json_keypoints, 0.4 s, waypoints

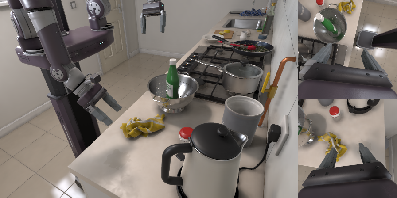R 433 -229 143, 64 17 -75, 25 -97 -1, 70. L 370 207 332, 13 -39 -91, -99 -4 -13, 94. Camera 824 -604 553, -44 71 -56, 87 49 -6
{"right": {"points": [356.2, -249.9, 232.9, 422.0, -185.8, 143.6, 444.4, -272.9, 142.8]}, "left": {"points": [354.0, 254.1, 441.6, 313.3, 204.8, 325.1, 426.3, 209.3, 339.5]}}

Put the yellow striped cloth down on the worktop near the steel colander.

{"right": {"points": [332.8, -319.0, 264.2, 406.2, -266.5, 173.3, 415.0, -356.0, 173.2]}, "left": {"points": [353.8, 254.5, 441.5, 312.9, 205.3, 325.1, 425.9, 209.1, 339.6]}}
